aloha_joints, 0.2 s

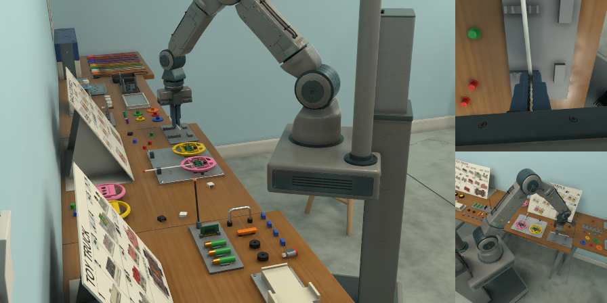R joints 8 37 -10 103 10 40 31, 556 -137 55, 1 1 -100, -82 -58 -1, 3. Torso joints 470. Base. Camera -95 1601 674, 24 -90 -37, -97 -25 -3
[0.145, 0.651, -0.170, 1.796, 0.173, 0.703, 0.545, 0.03, 0.470, 0.000, 0.000, 0.000]

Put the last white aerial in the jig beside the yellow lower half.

[0.128, 0.611, -0.109, 1.842, 0.106, 0.693, 0.395, 0.00, 0.470, 0.000, 0.000, 0.000]
